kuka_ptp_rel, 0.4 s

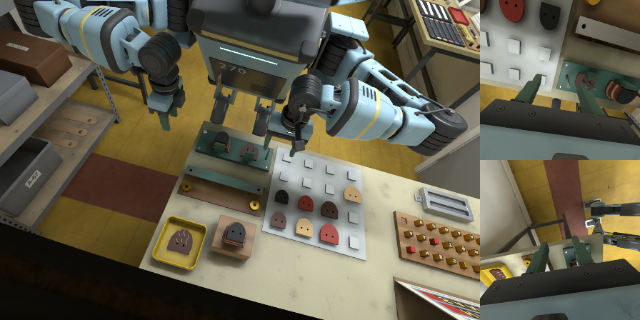R joints 134 46 -90 132 -78 91 -4, 374 -168 110, 0 0 -100, -100 0 0, 46. L joints 130 45 -88 136 99 -92 92, 355 161 96, 0 1 -100, 1 -100 -1, 70. Torso joints 331. Base. Camera 794 61 650, -55 0 -84, -23 96 15

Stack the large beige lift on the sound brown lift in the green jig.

R: PTP_REL {A1 0.12, A2 0.02, A3 0.09, A4 -0.01, A5 0.13, A6 0.07, A7 -0.01}
L: PTP_REL {A1 0.21, A2 18.84, A3 -0.32, A4 -0.31, A5 -0.13, A6 -1.97, A7 -19.54}
SET_torso({t1 -0.9})
